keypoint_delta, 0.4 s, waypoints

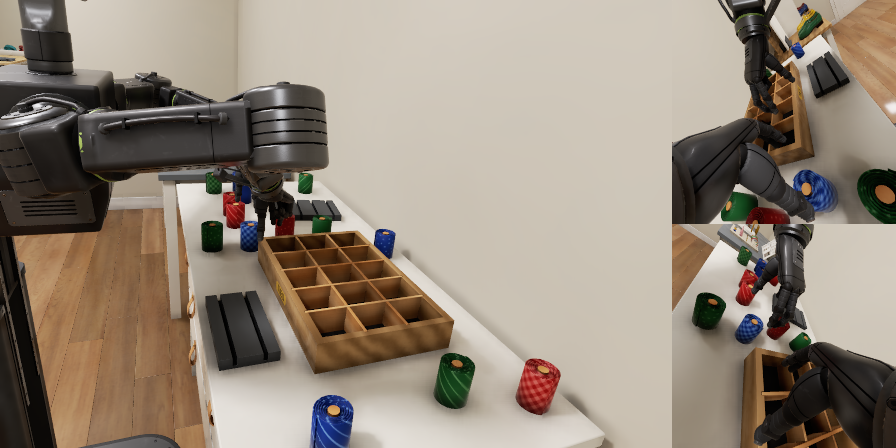R -111 362 869, 0 100 1, 25 -1 97, 78, tips 12 -6 105, 20 85 106, 6 85 105, -8 34 55, -18 33 50. L -181 361 1012, 0 100 0, -72 0 69, 78, tips 13 6 105, 20 -84 105, 6 -85 105, -9 -34 56, -18 -33 50. Base. Camera 488, 3 36 93, 100 -9 0

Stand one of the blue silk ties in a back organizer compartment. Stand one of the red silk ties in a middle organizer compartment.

R497500508502500502499501494t500501500m500500500r500500500l500500499 L497501508504501495497500501t500500500i500500500m500500500r500500500l499500499 B498588500
